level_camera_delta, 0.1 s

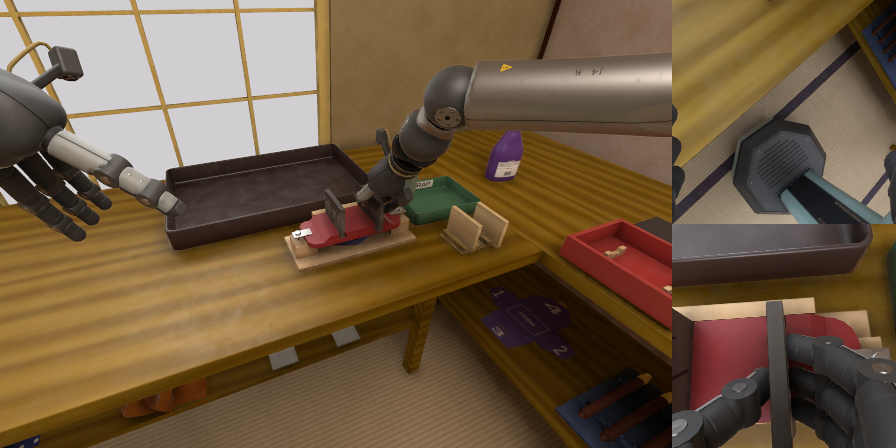R 82 362 595, -22 82 53, 92 -1 38, 4, tips 0 -13 144, 23 8 146, 0 8 146, -23 8 146. L -221 183 285, 41 89 20, 87 -32 -36, 126, tips 0 76 145, 23 -74 147, 0 -74 147, -23 -74 147. Base. Camera 472, 0 58 82, 100 0 0

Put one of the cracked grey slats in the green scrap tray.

R510500479493500497496t500522489i500488495m500488495r500488495 L500500500 B500500500
